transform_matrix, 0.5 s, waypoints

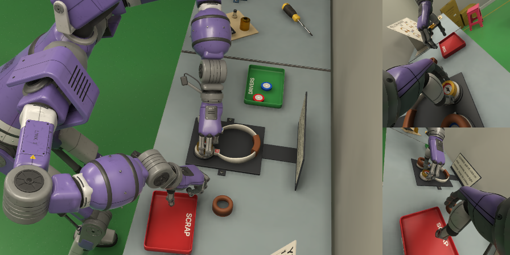R 428 -244 81, 0 0 -100, 71 71 0, 71, tips 15 4 124, 24 90 125, 6 90 126, -10 40 66. L 448 -25 42, 0 0 -100, -16 99 0, 39, tips 15 -19 124, 24 -73 125, 6 -74 125, -10 -43 56. Base. Camera 556 -1113 1274, -9 68 -73, 99 17 3
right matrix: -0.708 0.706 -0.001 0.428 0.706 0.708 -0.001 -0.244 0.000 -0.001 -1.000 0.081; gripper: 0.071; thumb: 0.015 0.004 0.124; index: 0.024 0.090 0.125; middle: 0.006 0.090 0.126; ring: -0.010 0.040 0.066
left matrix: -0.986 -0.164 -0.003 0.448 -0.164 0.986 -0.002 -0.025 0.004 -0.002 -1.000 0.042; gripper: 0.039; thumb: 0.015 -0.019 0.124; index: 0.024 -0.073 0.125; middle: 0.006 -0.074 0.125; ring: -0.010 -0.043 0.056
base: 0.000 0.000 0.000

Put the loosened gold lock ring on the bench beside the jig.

right matrix: -0.708 0.706 0.000 0.429 0.706 0.708 0.000 -0.244 0.000 0.000 -1.000 0.082; middle: 0.006 0.091 0.125; ring: -0.010 0.040 0.065
left matrix: -0.868 -0.497 -0.003 0.448 -0.497 0.868 -0.003 -0.026 0.004 -0.001 -1.000 0.040; gripper: 0.024; thumb: 0.018 -0.053 0.113; index: 0.022 -0.058 0.122; middle: 0.006 -0.058 0.120; ring: -0.010 -0.042 0.056
